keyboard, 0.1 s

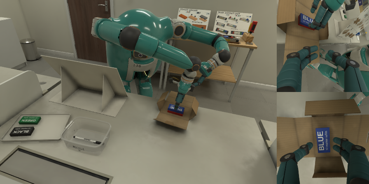R 230 532 697, -11 99 5, 40 0 92, 54, tips 0 -36 146, 12 35 147, -12 35 147. L 305 468 830, -77 61 -19, -63 -68 37, 26, tips 0 22 146, 12 -21 146, -12 -21 146. Base. Camera 1345, 2 56 83, 100 -4 0

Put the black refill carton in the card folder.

R> a7 r19 s4
